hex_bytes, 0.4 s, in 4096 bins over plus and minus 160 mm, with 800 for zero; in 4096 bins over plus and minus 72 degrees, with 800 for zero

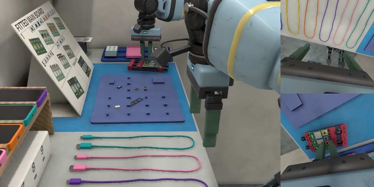R 24 379 1184, 1 100 0, -99 1 17, 15. L 113 284 501, 0 100 0, -4 0 100, 110. Base. Camera 426, 0 41 91, 100 0 0

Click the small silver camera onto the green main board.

83180079B800800800D16800800800800800800000800800800
